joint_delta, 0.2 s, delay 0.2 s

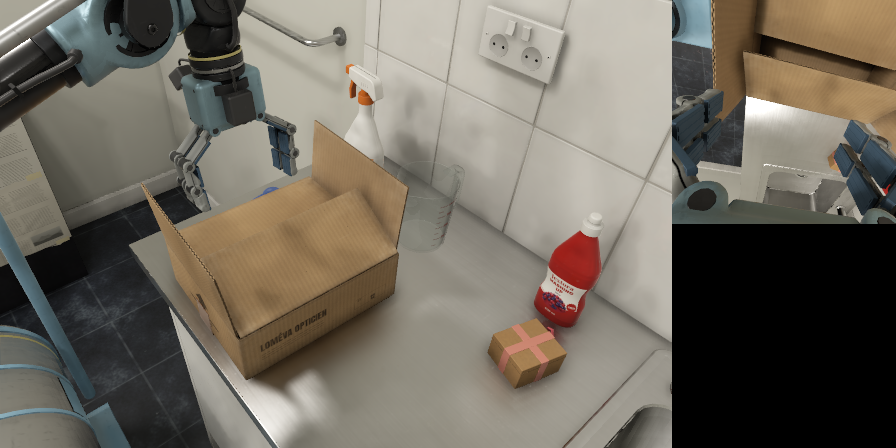R joints -96 2 72 -11 92 98, 248 531 293, 18 -1 -98, 3 100 0, 120. Camera 774 263 733, -58 48 -66, 63 78 1

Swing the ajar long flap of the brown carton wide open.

R433575552473519570500
